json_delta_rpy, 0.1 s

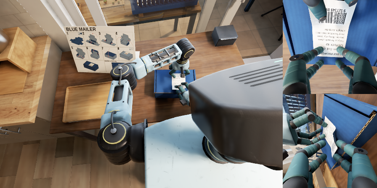R 379 -13 110, 81 32 -49, -46 -19 -87, 23, tips 19 -16 132, 19 22 133, -19 15 130, -19 -16 131. L 483 -15 94, 2 0 -100, 3 100 0, 28, tips 19 23 130, 19 -22 130, -19 -23 130, -19 22 130. Base. Camera 29 131 859, 40 9 -91, -1 -99 -10

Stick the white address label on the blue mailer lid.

{"right": {"position": {"x": -7.0, "y": 0.8, "z": 0.2}, "rotation": {"roll": -0.2, "pitch": 0.1, "yaw": -4.0}, "grip": 0.15}, "left": {"position": {"x": -0.5, "y": -0.3, "z": 0.2}, "grip": 0.28}}
